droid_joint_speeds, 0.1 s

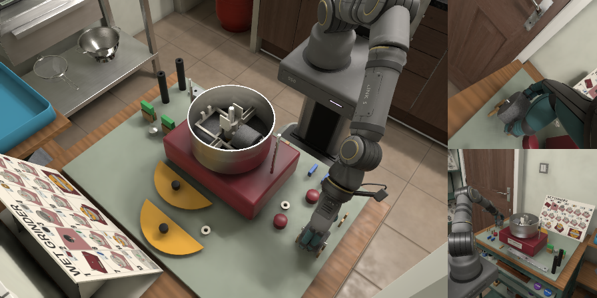R joints -50 49 -23 80 -20 21 56, 578 288 72, 7 0 -100, 100 1 7, 51, tips 13 6 105, 17 70 105, 3 70 105. Torso joints 534. Base. Camera 949 332 828, -45 -38 -81, -65 76 0

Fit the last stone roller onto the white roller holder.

[0.03, -0.03, 0.01, 0.00, 0.01, 0.02, -0.03, 0.55, 0.000, 0.000, 0.000, 0.000, 0.000, 0.000, 0.000, 0.000, 0.000, 0.000, 0.000, 0.000, 0.00]
